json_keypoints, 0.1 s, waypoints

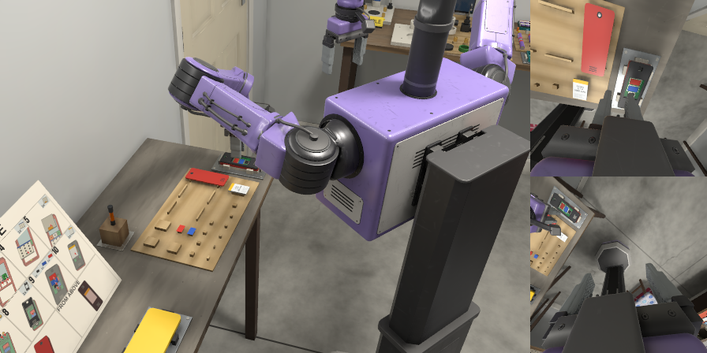R 401 -139 357, 0 0 -100, 0 -100 0, 94. L 550 86 86, 0 0 -100, 65 -76 0, 26. Base. Camera -523 771 962, 64 -47 -61, -57 -82 3
{"right": {"points": [401.6, -139.3, 476.6, 401.4, -82.1, 356.7, 401.4, -196.1, 356.5]}, "left": {"points": [549.0, 86.6, 206.1, 564.6, 69.1, 86.1, 534.5, 103.8, 86.0]}, "base": [0.0, 0.0, 0.000]}

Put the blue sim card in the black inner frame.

{"right": {"points": [400.5, -138.4, 477.3, 400.5, -81.3, 357.3, 400.4, -195.3, 357.3]}, "left": {"points": [527.7, 125.9, 226.1, 546.3, 111.6, 106.2, 510.2, 140.0, 106.0]}, "base": [-0.1, 0.0, 0.000]}
